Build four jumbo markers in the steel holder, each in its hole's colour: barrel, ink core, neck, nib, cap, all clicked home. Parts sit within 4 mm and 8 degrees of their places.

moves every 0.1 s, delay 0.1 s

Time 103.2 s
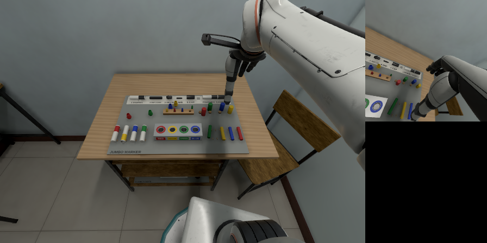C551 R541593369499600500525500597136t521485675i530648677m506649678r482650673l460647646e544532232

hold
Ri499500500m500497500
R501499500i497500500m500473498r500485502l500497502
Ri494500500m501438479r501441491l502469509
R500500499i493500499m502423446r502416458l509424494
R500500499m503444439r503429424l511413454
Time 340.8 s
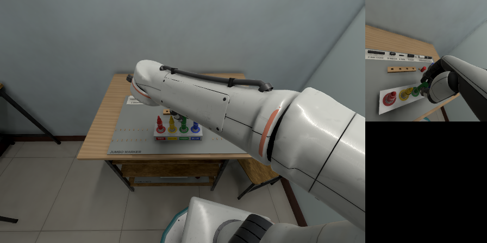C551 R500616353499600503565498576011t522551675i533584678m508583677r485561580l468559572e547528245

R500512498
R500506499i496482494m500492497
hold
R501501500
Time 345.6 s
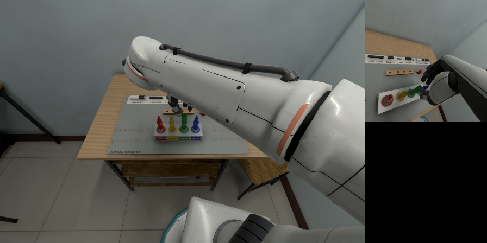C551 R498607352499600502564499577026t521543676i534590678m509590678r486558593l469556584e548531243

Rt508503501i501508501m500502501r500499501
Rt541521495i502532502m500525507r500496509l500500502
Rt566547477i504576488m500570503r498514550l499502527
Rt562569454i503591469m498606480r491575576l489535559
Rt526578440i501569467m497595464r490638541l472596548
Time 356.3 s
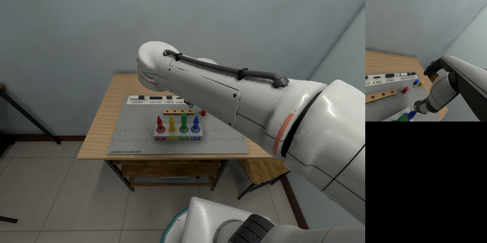C551 R517601367517596520569473567092t522509677i534621678m509624678r486557594l470556585e546531245

R536528531494508501500t500510500i500488500m500488500
R536530530494506504500t500510500i500488500m500488500
R536533529495504507500t500510500i500488500m500488500
R536534527496501509500t500509500i500487500m500489500
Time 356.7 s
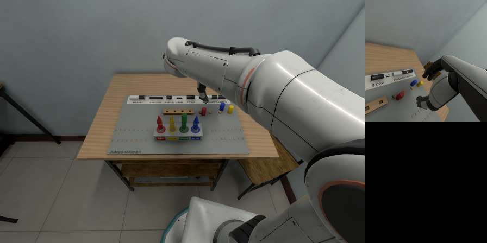C551 R532614380516598507577483561063t522522677i534605678m509608678r486557594l470556585e539531258

R533535524497499509500t500509500i500489500m500488500
R526532518498498508500t500510500i500494500m500490500
R518528512499498507500t500510500i500496500m500495500
R510519506t500499500m500499500
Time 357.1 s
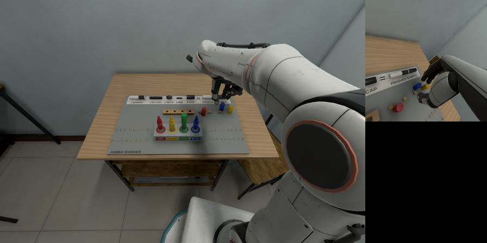C551 R544629390502600500578498562037t522534677i534592678m509593678r486557594l470556585e539533269

R505511502501500501500t500503499i500496499m500497499r500500498l500500498
R501505500501500501500t500503500i500500499m500498500r500500499l500500499
R500502500i500501500
Rt500504501r500500501l501500501
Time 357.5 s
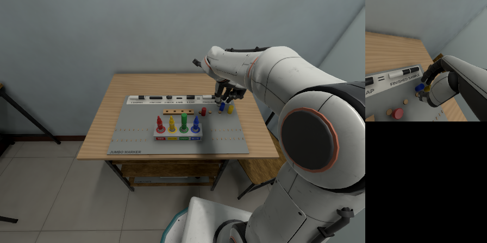C551 R547635392498600499578502563031t522538676i534589678m509591677r486557593l470556584e540534271

Rt500502500i500499500m500499500l501500500
Rt500507498i499496499m500496499r500501497l501500498
Rt499501500i500499500m500501500r500500501l500500501
Ri500501500m500501500r500500501l500500501
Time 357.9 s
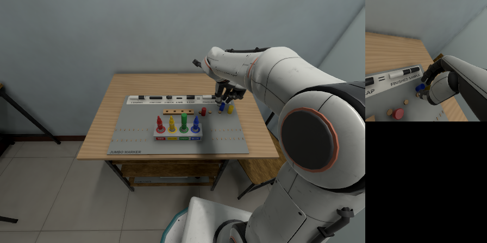C551 R547635392498600500578502563024t522544676i534589678m509589677r486557593l470556584e540534271

hold
R501500499t500499500
R502502499
R502505500501500499500
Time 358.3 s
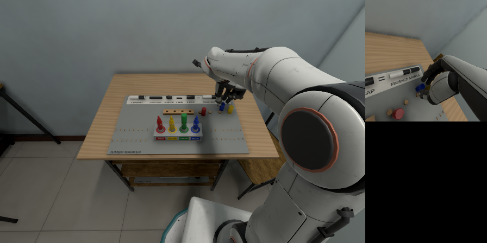C551 R547635392498600500578502563025t521543677i534590678m509590677r486557594l470556585e540534272

R501509500
R500511499
R501509499
R501506499
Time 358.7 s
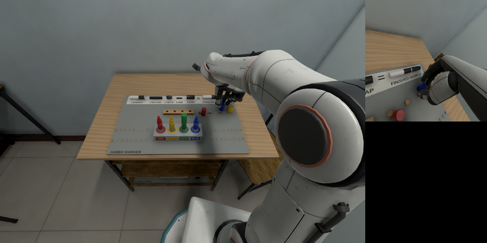C551 R547640393499600501578500563026t521543677i534590678m509590677r486557594l470556585e540534273

R501504499
hold
hold
R500499499
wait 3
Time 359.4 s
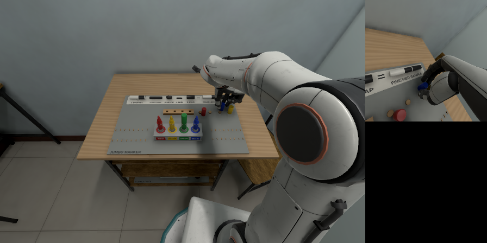C551 R547641393499600501578500563026t521543677i534590678m509590677r486557594l470556585e540534274

Rt500505500i500496500m500496500
hold
Rt500505500m500496500
Rt500504500i500496500m500496500
Rt500499500m500496500
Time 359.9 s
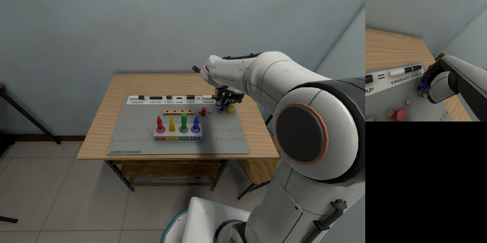C551 R547641393499600501578500563017t521547677i534586678m509586678r486557594l470556585e540534274

Rt500499500i500499500m500501500
Rt500506498m500499499r500500499l501500499
Rt501512497i499499499m500498499r500500496l501500496
Rt501514496i499496498m499494498
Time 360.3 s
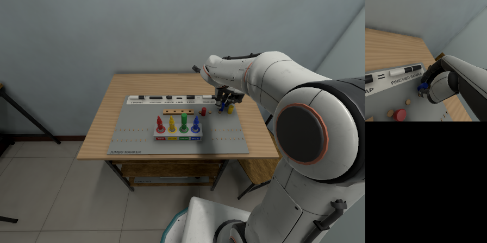C551 R547641393499600501578500563016t521548676i534585678m509585678r486557593l470556584e540534274

Rt501511497i499495498r500500496l501501496
Ri499494498r500500496l501501496
Rr500500496
Rr500501496l500501497
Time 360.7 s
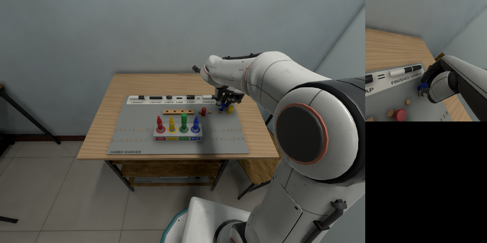C551 R547641393499600501578500563014t522550676i533585677m508585678r486557588l470557579e540534274

Rr500501496l500501497
hold
R500495499r500501496l500501497
R500489499
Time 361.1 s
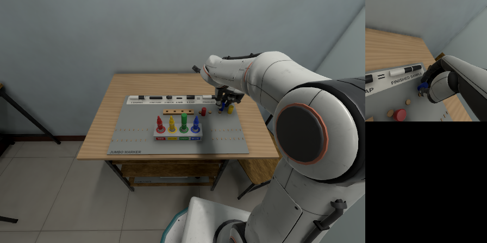C551 R547641393499600501578500563014t522550676i533585677m508585678r486558583l470558575e540534274

R496481494
R490474487r499502498l500501498
R482468479
R477466473
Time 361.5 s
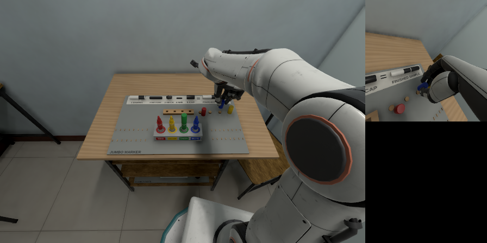C551 R548632392499600501578500563014t522550676i533585677m508585678r486559581l469559573e544531271

R473465469499501500500t500510497r500502499
R471466467
R470467467
R470468467
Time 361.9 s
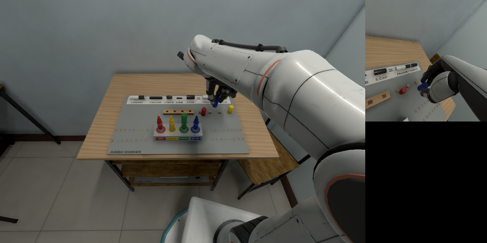C551 R532617376499600502578499562014t521550676i533585677m508585678r486561579l469559572e541531256

R469470466
R468473465499500501500
R470480467
R474490471
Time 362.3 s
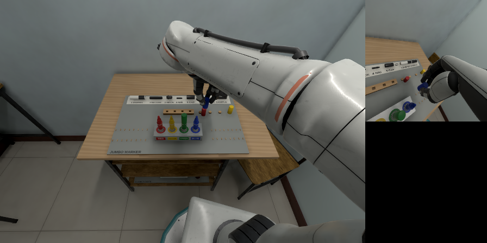C551 R518605361499600502579499562014t521550676i533585677m508585678r486561579l469559572e545531246

R482500480
R491506490
R497507496
R500505498
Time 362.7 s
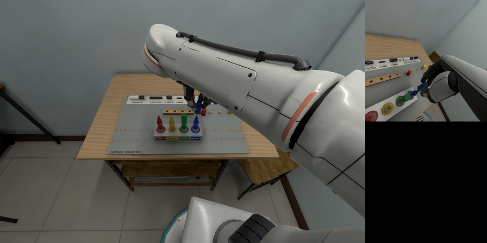C551 R511605354499600501578500562014t521550676i533585677m508585678r486561579l469559572e547531243

hold
hold
R501499500
Rm500494497
hold
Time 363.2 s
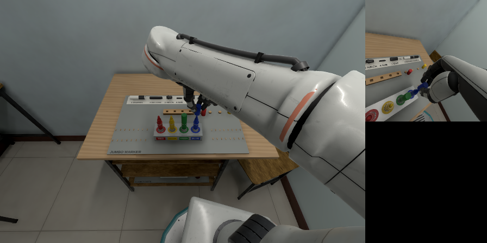C551 R511606353499600501578501562014t521550676i533585677m508585678r486561579l469559572e547531243

hold
R499506498500500498500t501518495i499491498m500491496r499500501l501500501
R498512496501500496500t502527490i498487496m500486494
R499515497t502528489i498486495
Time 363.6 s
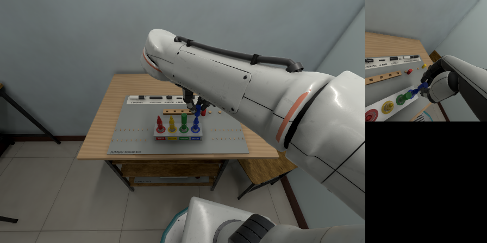C551 R510608353501600501578499562013t521550676i534584678m509584677r486561580l469559572e547531244

R500514499t502528489i497486495m499485493r500500499
R501511500
R501507500m499484493l500500499
R501507499
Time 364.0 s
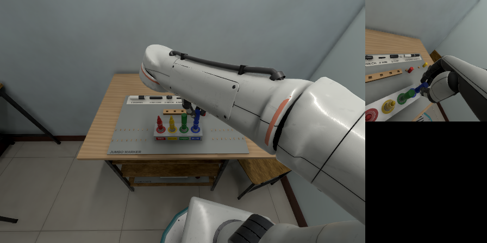C551 R510613353502600501578497562012t521551676i534584678m508584677r486561580l469559573e546531245

R501508499
R500509500
R500508500
R500509499
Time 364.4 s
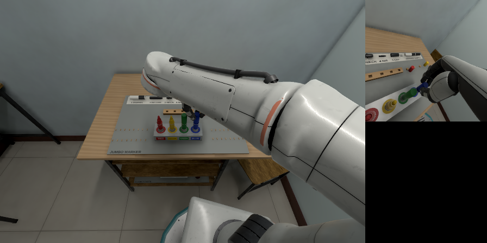C551 R510617353502600501579497562012t521551676i533584678m509584677r486561579l468559572e546531246

R500509499
R500512498
R500515498
R500517498t503529489m499486494
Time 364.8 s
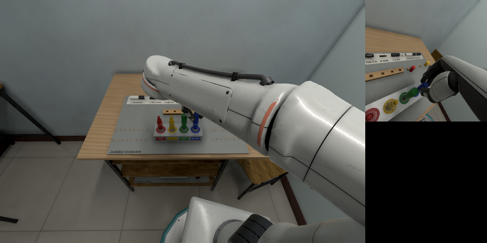C551 R512616353502600502579497561011t521551676i533584677m509584677r486561579l468559572e546528245

R500515498
R501511498
R501508498
R502504498
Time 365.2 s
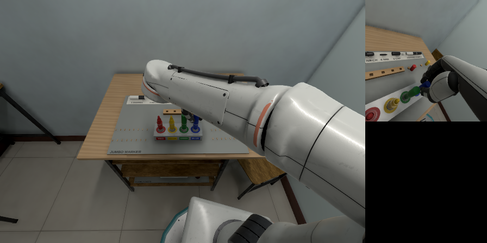C551 R509621353502600502578497562010t522552676i533582677m508585677r486561579l468559572e545531247

R502500499
R502497500
R502494500
R502494500
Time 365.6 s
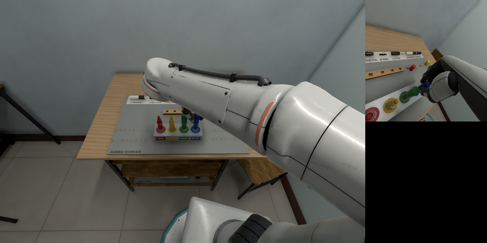C551 R510620353502600501578497562011t522552676i533582677m508585677r486561579l468559572e545531246

hold
hold
hold
R500504499
R499509498
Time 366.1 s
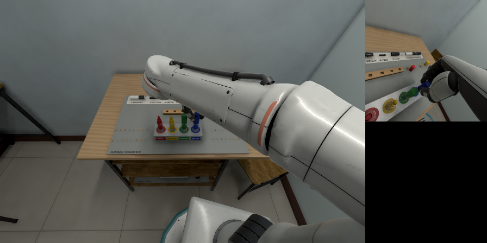C551 R510619353502600501578497562011t522552676i533582677m508585677r486561579l468559572e545531246

R499511498
R500511498
R500513498
R500515498
